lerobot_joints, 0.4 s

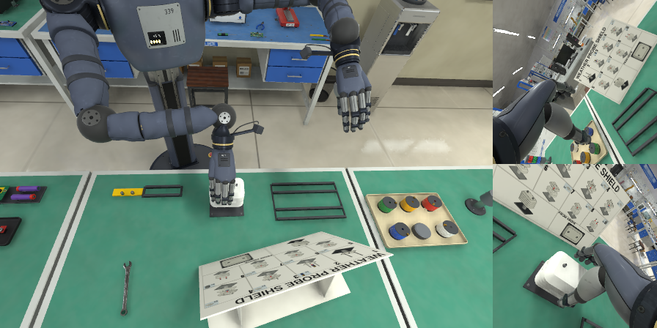R joints 64 7 -83 85 26 -98 93, 560 20 130, 0 -5 -100, 94 -35 2, 90, tips 15 -6 125, 21 100 126, 4 99 126, -13 99 121, -28 98 106. L joints 109 74 -108 105 77 -34 0, 610 347 347, 42 10 -90, -77 56 -30, 92, tips 15 6 124, 21 -101 125, 4 -100 126, -12 -101 122, -27 -97 106. Torso joints 768. Camera 900 -137 763, -50 32 -80, 45 89 8
{"right_j1.pos": 63.8, "right_j2.pos": 6.9, "right_j3.pos": -82.9, "right_j4.pos": 85.5, "right_j5.pos": 26.0, "right_j6.pos": -97.8, "right_j7.pos": 93.2, "right_grip.pos": 94, "right_thumb_x.pos": 14.8, "right_thumb_y.pos": -5.6, "right_thumb_z.pos": 124.5, "right_index_x.pos": 21.3, "right_index_y.pos": 99.5, "right_index_z.pos": 125.7, "right_middle_x.pos": 4.0, "right_middle_y.pos": 98.9, "right_middle_z.pos": 125.7, "right_ring_x.pos": -12.9, "right_ring_y.pos": 98.5, "right_ring_z.pos": 121.5, "right_little_x.pos": -28.0, "right_little_y.pos": 98.3, "right_little_z.pos": 105.5, "left_j1.pos": 109.1, "left_j2.pos": 73.9, "left_j3.pos": -107.8, "left_j4.pos": 104.7, "left_j5.pos": 76.9, "left_j6.pos": -33.9, "left_j7.pos": 0.4, "left_grip.pos": 96, "left_thumb_x.pos": 14.6, "left_thumb_y.pos": 6.4, "left_thumb_z.pos": 124.3, "left_index_x.pos": 21.0, "left_index_y.pos": -100.7, "left_index_z.pos": 125.1, "left_middle_x.pos": 4.0, "left_middle_y.pos": -100.0, "left_middle_z.pos": 125.6, "left_ring_x.pos": -12.5, "left_ring_y.pos": -100.9, "left_ring_z.pos": 121.6, "left_little_x.pos": -27.0, "left_little_y.pos": -96.8, "left_little_z.pos": 106.1, "t1.pos": 767.8}

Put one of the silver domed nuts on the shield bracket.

{"right_j1.pos": 67.2, "right_j2.pos": 7.1, "right_j3.pos": -81.0, "right_j4.pos": 88.0, "right_j5.pos": 29.1, "right_j6.pos": -101.4, "right_j7.pos": 92.3, "right_grip.pos": 100, "right_thumb_x.pos": 14.9, "right_thumb_y.pos": -12.5, "right_thumb_z.pos": 123.2, "right_index_x.pos": 21.2, "right_index_y.pos": 106.0, "right_index_z.pos": 124.5, "right_middle_x.pos": 4.0, "right_middle_y.pos": 106.8, "right_middle_z.pos": 125.5, "right_ring_x.pos": -12.9, "right_ring_y.pos": 107.1, "right_ring_z.pos": 121.5, "right_little_x.pos": -28.0, "right_little_y.pos": 104.5, "right_little_z.pos": 102.4, "left_j1.pos": 109.0, "left_j2.pos": 73.9, "left_j3.pos": -107.9, "left_j4.pos": 104.7, "left_j5.pos": 76.8, "left_j6.pos": -33.8, "left_j7.pos": 0.4, "left_grip.pos": 95, "left_thumb_x.pos": 14.6, "left_thumb_y.pos": 6.3, "left_thumb_z.pos": 124.3, "left_index_x.pos": 21.0, "left_index_y.pos": -100.7, "left_index_z.pos": 125.1, "left_middle_x.pos": 4.0, "left_middle_y.pos": -100.2, "left_middle_z.pos": 125.5, "left_ring_x.pos": -12.4, "left_ring_y.pos": -100.4, "left_ring_z.pos": 121.4, "left_little_x.pos": -27.6, "left_little_y.pos": -99.8, "left_little_z.pos": 104.9, "t1.pos": 768.6}
